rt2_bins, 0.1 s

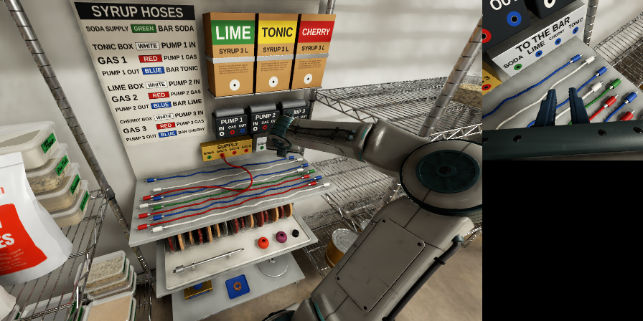R 554 -297 129, 56 -44 -70, -62 -78 0, 18. Base. Head -23 34. Camera 5 115 532, 76 -33 -56, -39 -92 0

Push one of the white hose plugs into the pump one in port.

0 130 110 125 128 128 115 214 128 128 128 128 128
